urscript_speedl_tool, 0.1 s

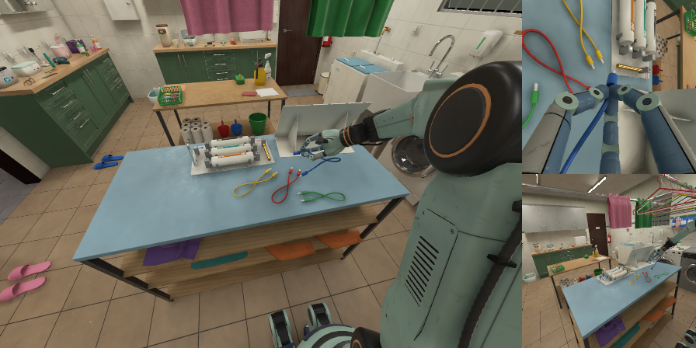R 169 419 527, -64 66 39, 22 -33 92, 1, tips 0 -8 147, 6 4 148, -7 7 148. Base. Head -12 46. Camera 609, 0 72 70, 100 0 0

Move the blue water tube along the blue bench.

speedl(in_tool([0.000, 0.000, 0.000, 0.00, 0.00, 0.00]), a=5)
rq_move(255)
set_thumb([0.000, 0.000, 0.000])
set_index([0.000, 0.000, 0.000])
set_middle([0.000, 0.000, 0.000])
set_base([0.000, 0.017, 0.00])
set_head([0.00, 0.00])
